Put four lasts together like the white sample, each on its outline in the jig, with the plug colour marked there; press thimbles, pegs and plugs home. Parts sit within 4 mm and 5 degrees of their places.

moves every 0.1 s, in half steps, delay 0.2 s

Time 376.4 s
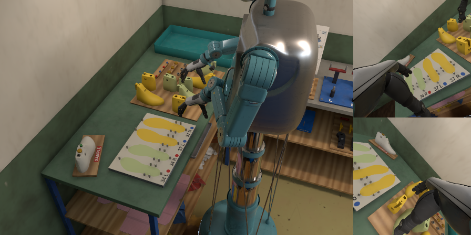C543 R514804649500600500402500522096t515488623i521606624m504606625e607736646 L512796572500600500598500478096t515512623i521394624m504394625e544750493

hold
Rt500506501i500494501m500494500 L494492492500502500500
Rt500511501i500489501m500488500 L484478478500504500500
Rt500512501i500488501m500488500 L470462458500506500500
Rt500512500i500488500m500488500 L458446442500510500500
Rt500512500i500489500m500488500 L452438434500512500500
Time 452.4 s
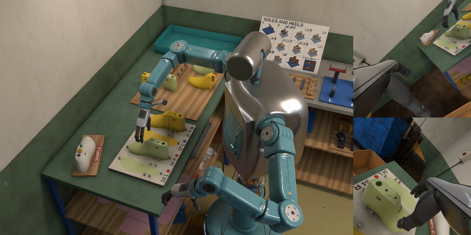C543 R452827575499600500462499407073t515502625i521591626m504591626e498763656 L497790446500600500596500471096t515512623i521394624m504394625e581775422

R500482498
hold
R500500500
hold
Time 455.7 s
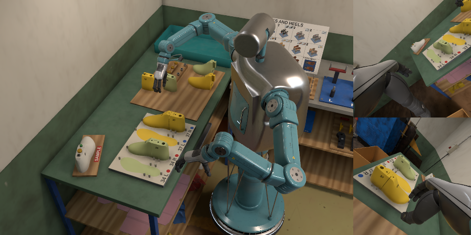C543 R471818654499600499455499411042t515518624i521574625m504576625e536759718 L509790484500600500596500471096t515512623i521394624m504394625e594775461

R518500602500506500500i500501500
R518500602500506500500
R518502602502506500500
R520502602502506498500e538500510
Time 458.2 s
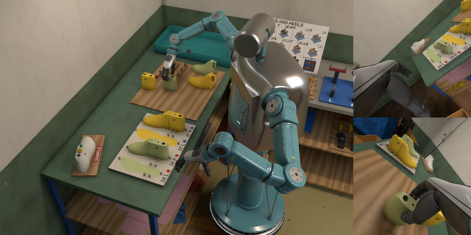C543 R480840709500600500445500416044t515517625i521577625m504576625e553758724 L509790484500600500596500472096t515512623i521394624m504394625e593775461

Rt500509500i500492500m500492500
Rt500513500i500488500m500489500
Rt500512500m500488500
Rt501513497i500492498m500498499
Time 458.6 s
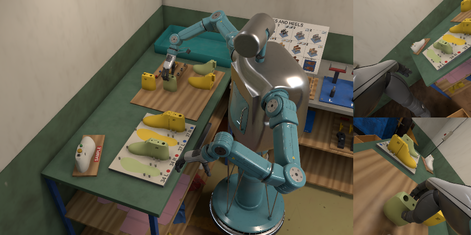C543 R480840708500600500445500416036t515522625i521572626m504572625e553758724 L509790484500600500596500472096t515512623i521394624m504394625e593775461

Rt502529490i499484494m501494496
Rt504540483i499477491m501490494
Rt504538484m501488495
Rt504539484i499473491m500485496
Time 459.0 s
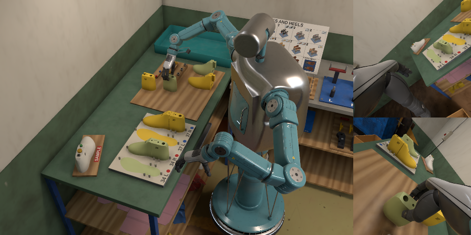C543 R480840709500600500445500416033t515523625i521571625m504572625e553758724 L509790484500600500596500472096t515512623i521394624m504394625e593775461

hold
Rt504538484
hold
hold
hold
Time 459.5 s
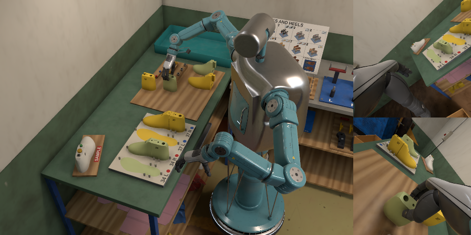C543 R480840708500600500445500416032t515524625i520571625m504571625e553758724 L509790484500600500596500472096t515512623i521394624m504394625e594775461

hold
R498500498
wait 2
R500502500
R500490500
R500468502
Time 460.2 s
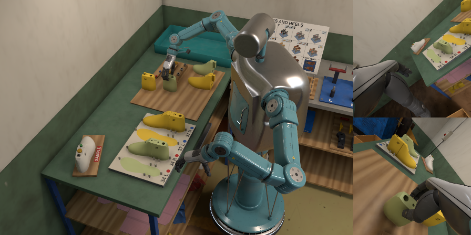C543 R480840708500600500445500416032t515524625i520571625m504571625e553758724 L509790484500600500596500472096t515512623i521394624m504394625e593775461

R500436500498500500500
R500408500
R500394498
R498390496
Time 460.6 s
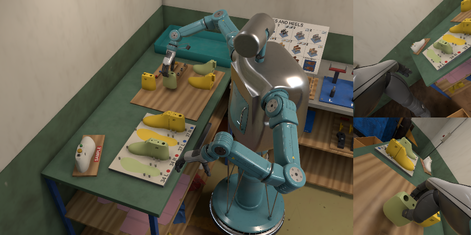C543 R480831708500600500445500416032t515524624i520571625m504571626e555757725 L509790484500600500596500472096t515512623i521394624m504394625e593775461

R490402478
R476424448500498500500
R464452420500496500500
R456480404500494500500
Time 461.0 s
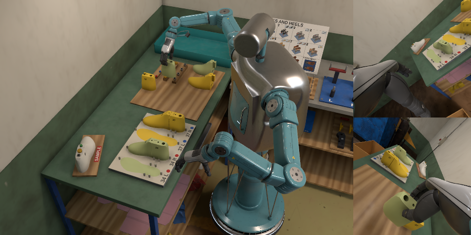C543 R479811707500600500445500417032t515524624i520571625m504571626e560755726 L509790484500600500596500472096t515512623i521394624m504394625e593775461

R454496398500494500500
R456500396500494500500
R456498396
R456498396498496500500
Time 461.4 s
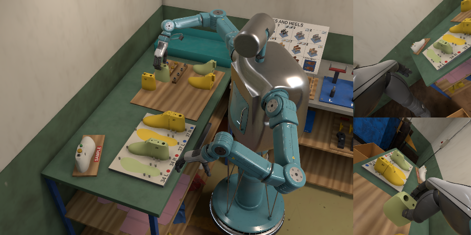C543 R470805685500600500448500414032t515524624i520571625m504571626e550756724 L509790484500600500596500472096t515512623i521394624m504394625e593775461

R458498396498494500500e428500468
R460498396500494500500t503538484m501485494
R464496394500494502500
R471500392
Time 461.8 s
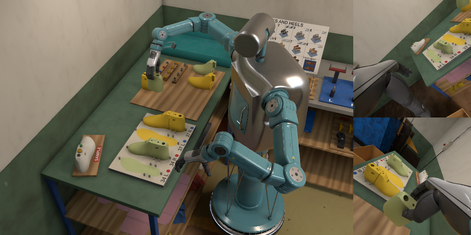C543 R461805663501600500452500412032t515524624i520571625m504571625e535757718 L509790484500600500596500472096t515512623i521394624m504394625e594775461

R473498390500496502500
R477498390500496502500e436496444
R481498390498496500500e440492440
R485498390498496500500e444496436
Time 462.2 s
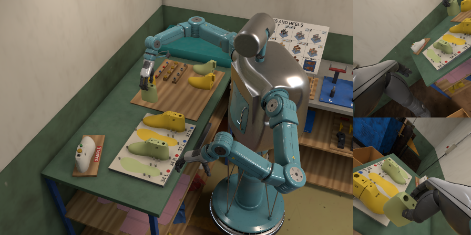C543 R454805639500600500455500411032t515524625i520571625m504571625e520757708 L509790484500600500596500472096t515512623i521394624m504394625e594775461

R491498388500496502500e448496434
R495498388500496502500e452496430
R497498388500496502500e456496426
R501496388e460494422
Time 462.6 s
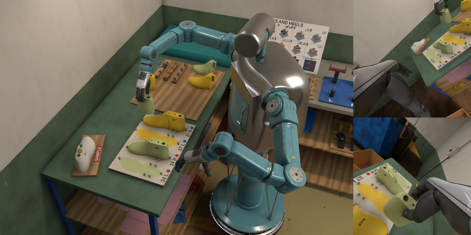C543 R451805616500600500457500410032t515524625i520571625m504571625e508756694 L509790484500600500596500472096t515512623i521394624m504394625e593775461

R507498388500496500500e466496420
R511498388e470496416
R515498388e476496416
R517498388498498502500e480496412
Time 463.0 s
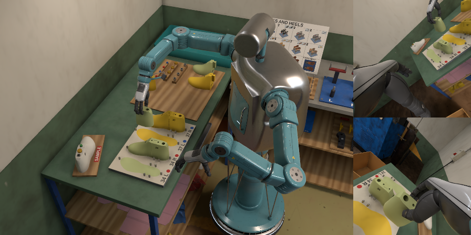C543 R452805592500600500460501408032t515524625i520571625m504571625e499755677 L509790484500600500596500472096t515512623i521394624m504394625e593775461

R519498390e484496406
R519500390500498500500e492496402
R519500390500496500500e500500402
R519502390e506504398
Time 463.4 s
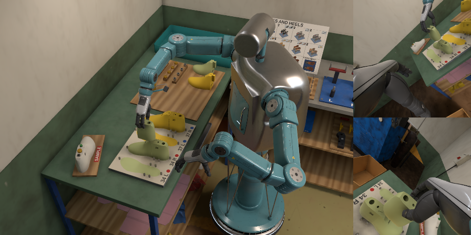C543 R455805568500600500461500408032t515524625i520571625m504571625e495754658 L509790484500600500596500472096t515512623i521394624m504394625e593775461

R516524402t502538484e512514406
R514556424
R508582454
R502596482
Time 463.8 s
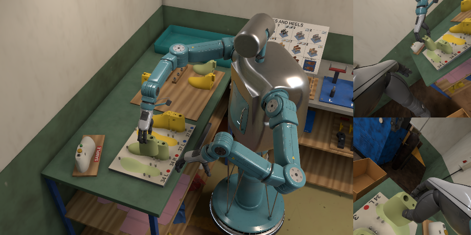C543 R459809546501600501463501407032t515524624i520571625m504571625e496756636 L509790484500600500596500472096t515512623i521394624m504394625e593775461

R500586498498498502500
R500564502
R500536500
R500514500
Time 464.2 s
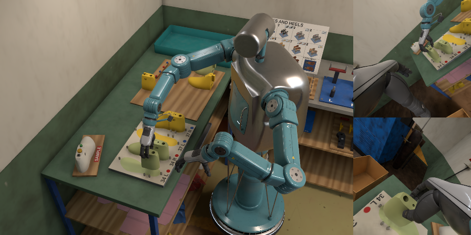C543 R459825542500600500463500407032t514524624i520570625m504571625e498766628 L509790484500600500596500472096t515512623i521394624m504394625e593775461

hold
hold
hold
hold
hold
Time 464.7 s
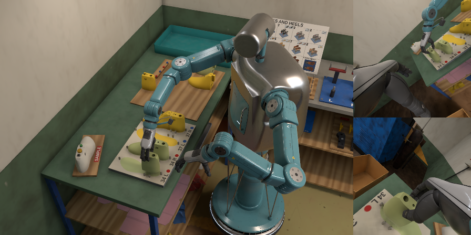C543 R459830542500600500463500407032t514524624i520570625m504571625e499769628 L509790484500600500596500472096t515512623i521394624m504394625e593775461

hold
R500510500502504500500
R500520500502506500500
R502526500
R500524502500502500500
R500520500
R500514500e502502494
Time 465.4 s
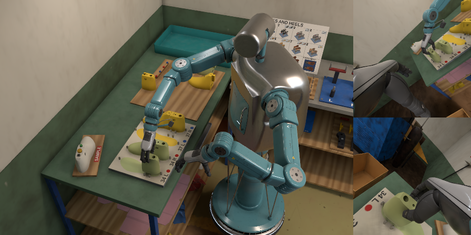C543 R459834542500600501461500408032t514524624i520570625m504571625e500771627 L509790484500600500596500472096t515512623i521394624m504394625e593775461

hold
R500500500
hold
Rt505539484
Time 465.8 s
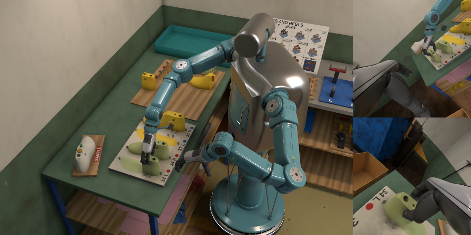C543 R459837542500600500461500408032t514524624i520570625m504571625e500772626 L509790484500600500596500472096t515512623i521394624m504394625e594775461

R500502500t503530490i500480494m500489496
Rt501511498i500493499m500496499
Rt500499500i500501500m500501500
Rt500499500i500501500m500501500
Rt500499500i500502500m500502500
Rt500499500i500502500m500502500
Rt500495499i500505500m500505500
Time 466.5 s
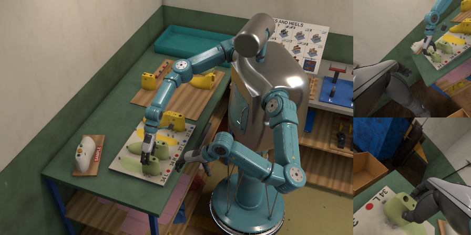C543 R459837542500600500460500408037t514521625i520572626m504572625e500772626 L509790484500600500596500472096t515512623i521394624m504394625e594775461

hold
Rt501498500i501502500m501502500
Rt501501500i501499500m501498500
Ri501498500
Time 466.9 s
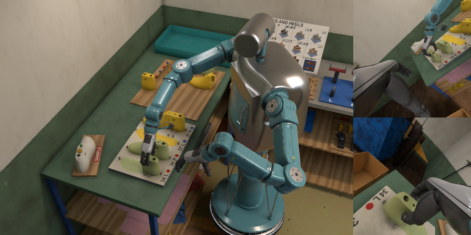C543 R459837542500600501460500408045t514516624i520577626m504577625e500772626 L509790484500600500596500472096t515512623i521394624m504394625e594775461

hold
Rt500501500
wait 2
R500480500
R500458500
R500434500
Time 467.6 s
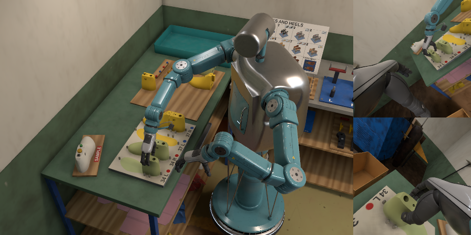C543 R459837542500600500461500408042t515518624i521575626m504575625e500772626 L509790484500600500596500472096t515512623i521394624m504394625e594775461

R500418500
R500406500e490446510
R500402500e494442508
R500400500e496444504
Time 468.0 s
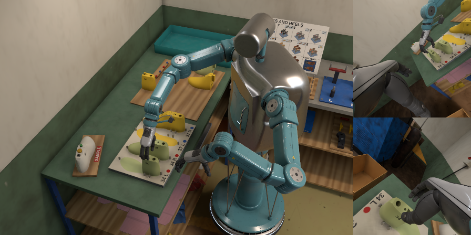C543 R459824542499600500460500408042t515518624i521575626m504575625e498765629 L509790484500600500596500472096t515512623i521394624m504394625e594775461

R500402500e500448504
R500408500
R500418500
R502440500
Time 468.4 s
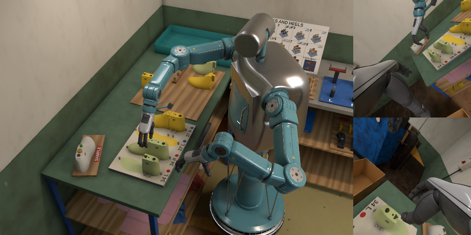C543 R459804542500600500460500408042t515518624i521575626m504575625e497753630 L509790484500600500596500472096t515512623i521394624m504394625e594775461

R500460500
R500480500
R500492500
hold
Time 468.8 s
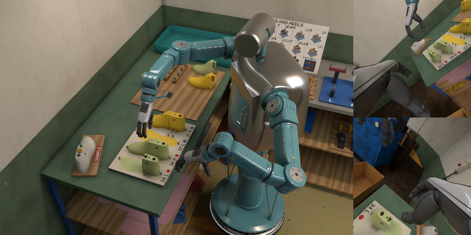C543 R460790542500600500460500408042t515518624i521575626m504575625e498747629 L509790484500600500596500472096t515512623i521394624m504394625e594775461

hold
R500502500
R500512500e496524498 L500510500e500506498
R498528500e492558498 L498526500e500518496
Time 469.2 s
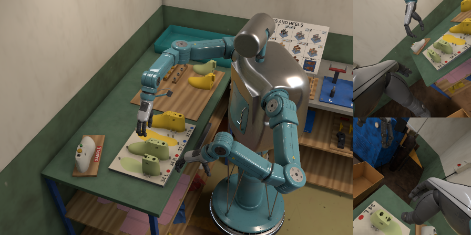C543 R460789542500600500460500408042t515518624i521575626m504575625e498747629 L509790484500600500596500472096t515512623i521394624m504394625e594775461

R498544500500500498500e488580498 L498542500e502530496
R498552500e488586496 L498550498e506532494
R498550500e488580496 L500550500e506532494
R500546500e488574496 L500546500e504532494
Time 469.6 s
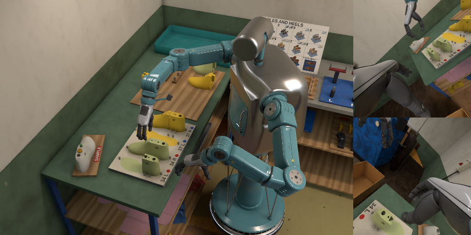C543 R459796542501600500461501408042t515518624i521575626m504575625e497757629 L509797484500600500596500472096t515512623i521394624m504394625e594779460

R500542500e488566498 L500540500500500500500e502530494
R500542500e488564496 L500540500e502530494
R500540500e490564496 L500540500e502528494
R502536500e490562496 L500538500e504524494
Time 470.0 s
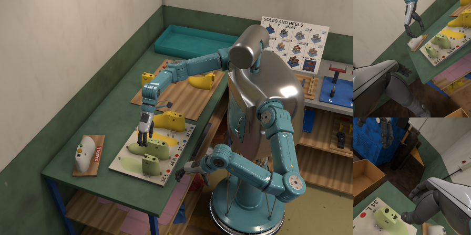C543 R459806542501600500461500408042t515518624i521575626m504575625e494773629 L509807484500600500596500472096t515512623i521394624m504394625e595786459

R502534500e490562494 L502536500e506520494
R502528500e490560492 L502528500e504518494
Re494548490 L502516500e504510494
L502504500
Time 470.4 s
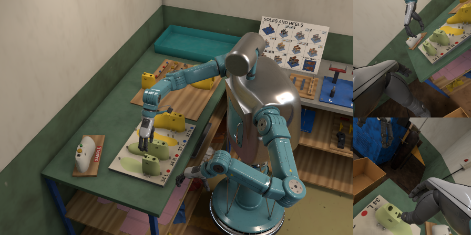C543 R459814542501600500461500408042t515518624i521575626m504575625e492787628 L509815484500600500596500472096t515512623i521394624m504394625e596791458

R502498500
hold
hold
R496504504i500501500m500501500 L498502500
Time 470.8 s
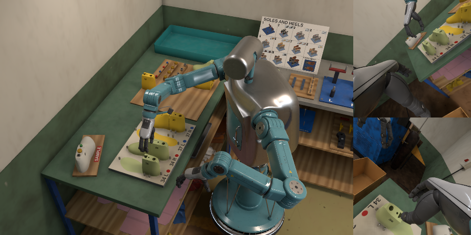C543 R460814542500600500461500408042t515518624i521575626m504575625e491793627 L510815484500600500596500472096t515512623i521394624m504394625e597792457

R490502520t500498500i500502500m500503500
R480500540
R466500562
R456500580
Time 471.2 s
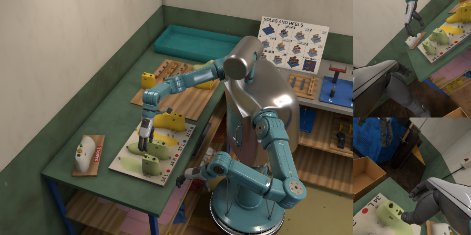C543 R458814545500600500461501408044t515517624i521576626m504577625e491793628 L509816484500600500596500472096t515512623i521394624m504394625e597792457

R452500592
R450500596
R448500598
R450500596
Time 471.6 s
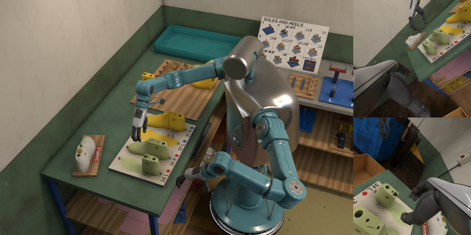C543 R449814562500600500461500408046t515517624i521577626m504578625e489795640 L509816484500600500596500472096t515512623i521394624m504394625e597792457

R450500596
R452502598
R456502600
R460500600
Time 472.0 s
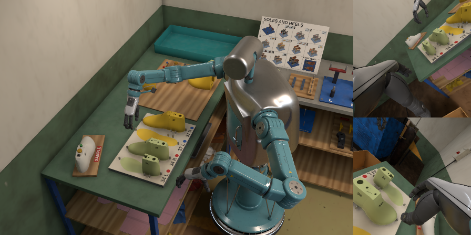C543 R438814583500600500461500408046t515517624i521577626m504578625e488796652 L509816484500600500596500472096t515512623i521394624m504394625e597792457

R464500602
R468500604
R474500606500502502500
R480500606
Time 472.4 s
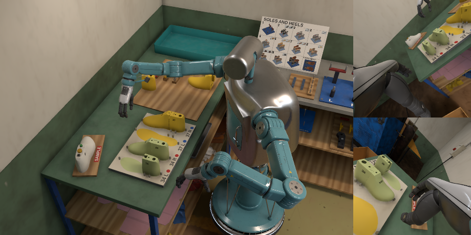C543 R431814602500600500461500408046t515517624i521577626m504578625e489795663 L509816484500600500596500472096t515512623i521394624m504394625e597792457

R487500608e516490554
R491500608e518488552
R497500608
R503502608
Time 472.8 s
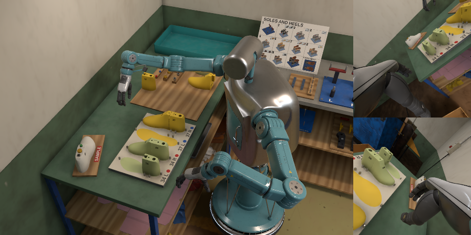C543 R426814624500600500460500408046t515517624i521577626m504578625e492794674 L509816484500600500596500472096t515512623i521394624m504394625e597792457

R511500608
R515498608
R522500606
R526500604
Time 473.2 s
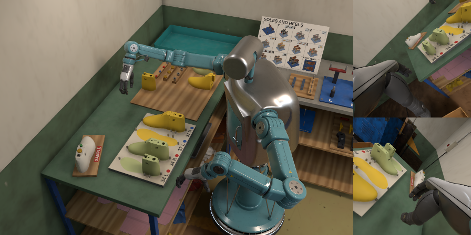C543 R427814650499600500460500408046t515517624i521577626m504578625e497793685 L509816484500600500596500472096t515512623i521394624m504394625e597792457

R530500604
R534502604
R536500602
R538500602
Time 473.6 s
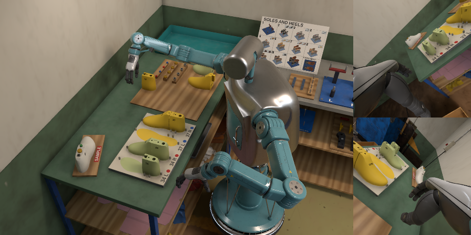C543 R432814670499600500460500408046t515517624i521577626m504578625e504793696 L509816484500600500596500472096t515512623i521394624m504394625e597792457

R538500602
R536504600
R534518596
R530534588502502500500
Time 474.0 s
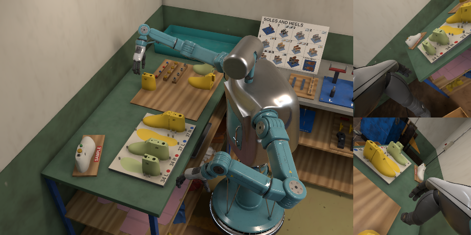C543 R440814692499600500460500408046t515517624i521577626m504578625e511791704 L509816484500600500596500472096t515512623i521394624m504394625e597792457

R522552564
R514562538
R506556518
R502540506
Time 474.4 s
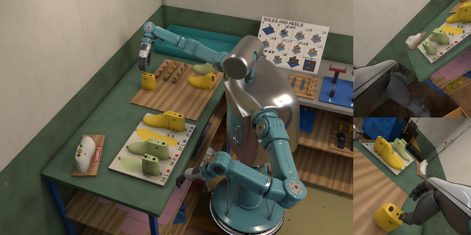C543 R447823711499600500459500409046t515517624i521577626m504578625e515790708 L509816485500600500596500472096t515512623i521394624m504394625e597792457

R500520502
hold
hold
hold
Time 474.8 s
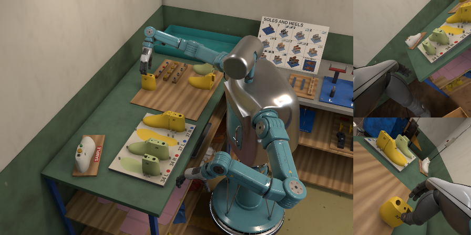C543 R447830712499600500459500409046t515517624i521577626m504578625e517793708 L509816484500600500596500472096t515512623i521394624m504394625e597792457

hold
R498516498500500498500e500498500
R498530498
R500538500
R500538500498500500500
R500532500
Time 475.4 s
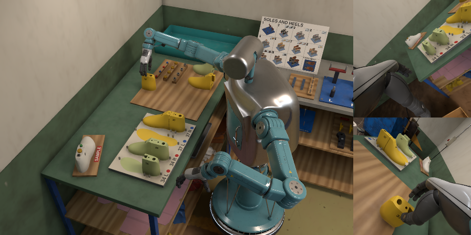C543 R447833712500600501459501409046t515517624i521577626m504578625e517793708 L509816484500600500596500472096t515512623i521394624m504394625e597792457

R500522500
hold
R500502498
hold
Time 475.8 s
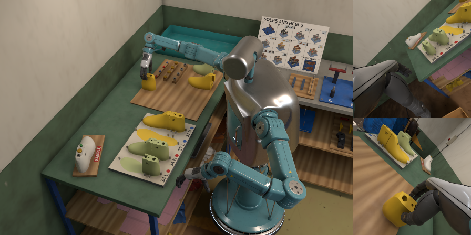C543 R447840712500600500459500409046t515517624i521577626m504578625e517796708 L509816484500600500596500472096t515512623i521394624m504394625e597792457

R500500500t500506500i500494500m500494500
Rt500511500i500488500m500489500
Rt500512500i500487500m500488500
Rt501505499i500495499m500499499
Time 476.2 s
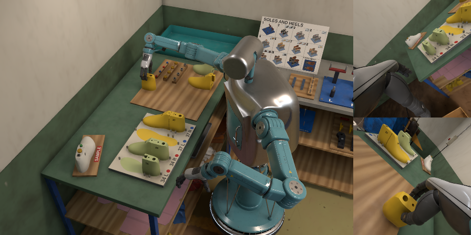C543 R447840712500600500459500409045t515517624i521577626m504577625e517796708 L509816484500600500596500472096t515512623i521394624m504394625e597792457

Rt502521494i499488496m500496497
Rt504535488i499479493m500491496
Rt504539485i499476491m500488496
Rt504539486i499473491m500486496
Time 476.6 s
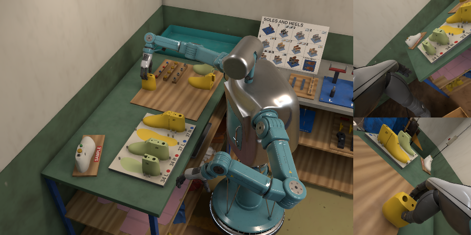C543 R447840712500600500459500409037t515520625i521571626m504572626e517796708 L509816484500600500596500472096t515512623i521394624m504394625e597792457

hold
Rt504538485
hold
R500490500
R500468500
R500436500
R500408500
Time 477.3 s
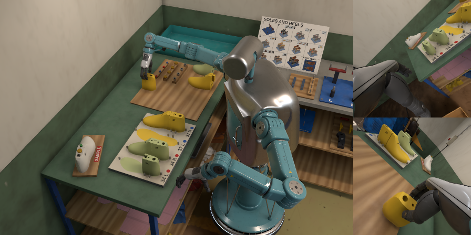C543 R447840712500600500459500409034t515522624i522571626m504571625e517796708 L509816484500600500596500472096t515512623i521394624m504394625e597792457

R500392498
R502388494
R506402474
R514426444
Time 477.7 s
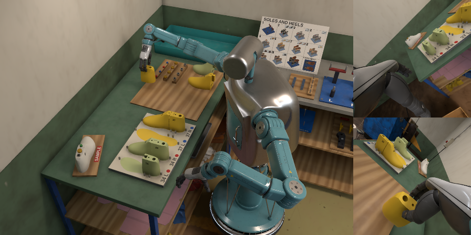C543 R447822712500600500459500409034t515522624i522571626m504571625e515789707 L509816484500600500596500472096t515512623i521394624m504394625e597792457

R522454416
R528480400e544512532
R531496392e544510528
R533502388e532506520
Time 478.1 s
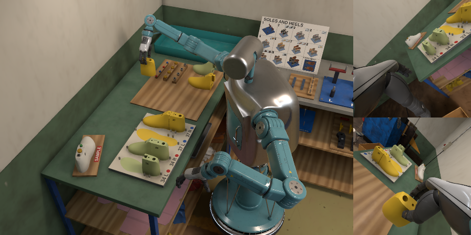C543 R449806702500600501459500409034t515522624i522571626m504571625e517787709 L509816484500600500596500472096t515512623i521394624m504394625e597792457

R533500388
R531500388
R531500388498498500500
R531500388
